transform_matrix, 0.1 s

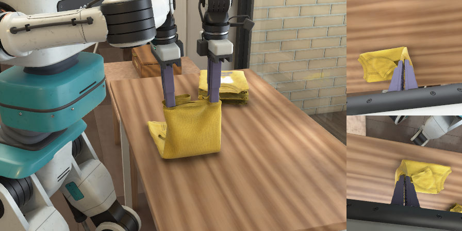R 311 113 181, 5 8 -100, -57 82 3, 4. L 411 180 180, -1 2 -100, 57 -82 -2, 5. Base. Camera 677 -879 638, -31 85 -43, 94 34 0
right matrix: -0.822 -0.566 0.054 0.311 -0.562 0.823 0.079 0.113 -0.089 0.034 -0.995 0.181; gripper: 0.004
left matrix: 0.823 0.568 -0.008 0.411 0.568 -0.823 0.022 0.180 0.005 -0.023 -1.000 0.180; gripper: 0.005
base: 0.000 0.000 0.000

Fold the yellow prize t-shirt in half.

right matrix: -0.822 -0.567 0.063 0.298 -0.563 0.824 0.064 0.133 -0.088 0.017 -0.996 0.183; gripper: 0.000
left matrix: 0.823 0.568 -0.004 0.398 0.568 -0.823 0.014 0.201 0.005 -0.014 -1.000 0.182; gripper: 0.006
